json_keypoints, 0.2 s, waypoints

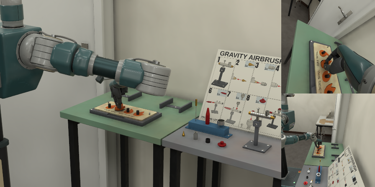R 468 -90 49, 16 4 -99, 48 87 11, 1, tips 15 34 124, 16 55 126, 7 45 63, -10 43 56, -22 42 51. Base. Camera -880 -1312 683, 74 60 -31, 63 -78 0
{"arm": {"points": [448.1, -94.8, 167.2, 462.6, -99.7, 47.7, 472.8, -81.0, 50.1], "thumb": [14.7, 33.7, 124.2], "index": [16.1, 55.0, 125.6], "middle": [6.8, 45.4, 62.6], "ring": [-10.1, 43.3, 55.8], "little": [-21.9, 41.7, 51.3]}, "base": [0.0, 0.0, 0.000]}

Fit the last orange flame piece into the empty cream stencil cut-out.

{"arm": {"points": [454.7, -92.1, 164.0, 467.7, -95.5, 44.4, 478.6, -78.5, 46.8], "thumb": [16.8, 46.3, 120.2], "index": [19.0, 42.4, 121.3], "middle": [6.8, 44.4, 62.9], "ring": [-10.3, 43.6, 55.6], "little": [-21.2, 40.9, 52.1]}}
